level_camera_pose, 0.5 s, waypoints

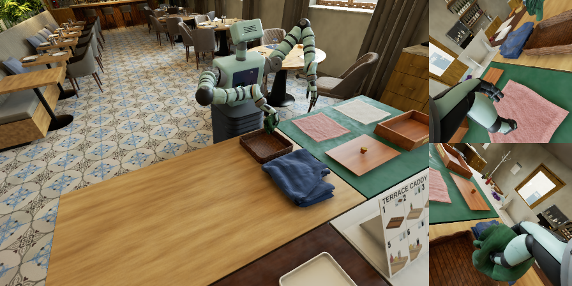R 280 660 993, 13 98 -12, 71 -17 -68, 12, tips 14 28 104, 18 51 105, 3 53 105. L 585 671 1267, 0 100 0, -12 0 99, 48, tips 12 -9 105, 18 -70 105, 4 -70 105. Base. Camera 853, -4 62 78, 100 6 0
R570665498513598488571483432012t500500500i500500500m500500500 L646668567500600500488500599048t500500500i500500500m500500500 B500500500

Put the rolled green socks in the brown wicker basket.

R573692501515598486571479432000t501516494i499490496m500494497 L646668567500600500488500599049i500499500
